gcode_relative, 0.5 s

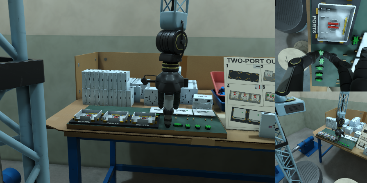R 560 -111 50, 0 1 -100, 93 36 1, 10, tips 0 -17 176, 30 124 158, 0 16 179, -30 124 158. Base. Camera -257 -421 339, 86 46 -21, 47 -88 1

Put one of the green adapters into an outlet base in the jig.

G91 G1 X-1.0 Y3.4 Z22.8 A-0.5 B0.1 C0.0 S0.0
M100 (index) 0.0 -7.9 5.5
M100 (ring) 0.0 -6.4 5.4
